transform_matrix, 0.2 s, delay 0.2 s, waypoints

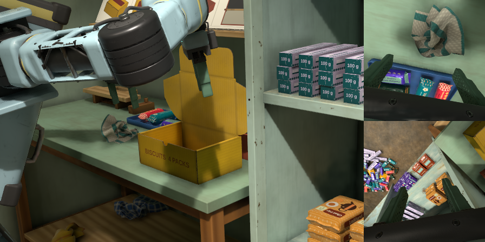R 415 -321 284, 16 -7 -98, 30 95 -2, 60. L 424 345 120, 16 4 -99, -31 95 -1, 103. Base. Camera -43 -1342 521, 35 90 -26, 92 -38 -6
right matrix: -0.941 0.299 0.160 0.415 0.292 0.954 -0.066 -0.321 -0.173 -0.015 -0.985 0.284; gripper: 0.060
left matrix: -0.937 -0.310 0.162 0.424 -0.308 0.951 0.041 0.345 -0.167 -0.011 -0.986 0.120; gripper: 0.103
base: 0.000 0.000 0.000

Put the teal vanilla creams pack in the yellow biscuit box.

right matrix: -0.941 0.299 0.160 0.415 0.292 0.954 -0.065 -0.322 -0.172 -0.015 -0.985 0.285
left matrix: -0.935 -0.310 0.170 0.469 -0.307 0.951 0.043 0.359 -0.175 -0.012 -0.984 0.142
